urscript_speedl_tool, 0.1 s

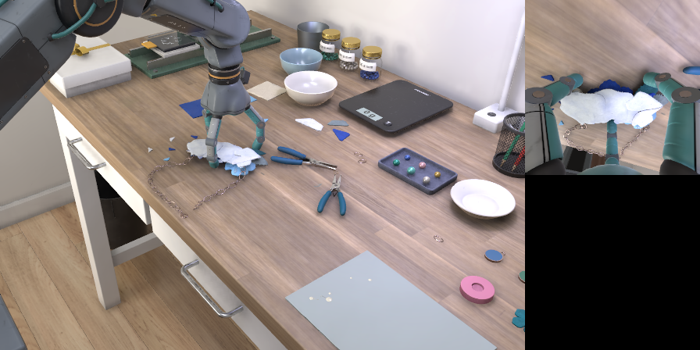R -72 607 981, 0 100 0, 62 0 -79, 99, tips 0 -56 147, 50 28 146, -51 28 146. Camera 621, 0 57 82, 100 0 0

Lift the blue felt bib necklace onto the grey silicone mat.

speedl(in_tool([0.000, 0.000, 0.000, 0.00, 0.00, 0.00]), a=5)
rq_move(108)
set_thumb([0.000, 0.031, 0.001])
set_index([-0.010, -0.011, 0.000])
set_middle([0.000, 0.000, 0.000])
